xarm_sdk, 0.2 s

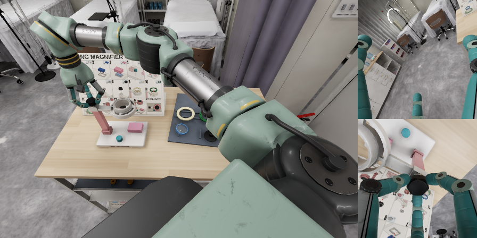R 630 -84 1017, 0 1 -100, 65 76 1, 29, tips 0 -22 145, 19 12 145, -20 11 146. L 259 476 1121, 96 -27 -10, -28 -94 -19, 142, tips 0 82 147, 71 -41 147, -71 -41 147. Base. Head -40 49. Camera 84 -48 1420, 50 -42 -75, -64 -77 0
right.set_servo_cartesian([630.0, -83.8, 1017.1, 179.6, -0.2, 139.7])
right.set_gripper_position(172)
right.move_thumb(0.0, -21.5, 145.4)
right.move_index(19.3, 11.7, 145.5)
right.move_middle(-19.9, 11.4, 145.5)
left.set_servo_cartesian([258.6, 476.3, 1120.6, -116.8, -77.8, -79.4])
left.set_gripper_position(850)
left.move_thumb(0.0, 82.0, 146.6)
left.move_index(71.1, -41.0, 146.5)
left.move_middle(-71.1, -41.0, 146.5)
base.move(0.0, 0.0, 0.0)
head.move(-40.0, 48.8)

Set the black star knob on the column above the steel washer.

right.set_servo_cartesian([630.1, -83.0, 1015.7, 179.7, -0.1, 114.7])
right.set_gripper_position(85)
right.move_thumb(0.0, 2.6, 132.9)
right.move_index(-9.8, -6.1, 125.5)
right.move_middle(9.6, -5.4, 125.9)
left.set_servo_cartesian([258.7, 476.3, 1120.6, -116.6, -77.8, -79.7])
base.move(-0.1, 0.0, 0.0)
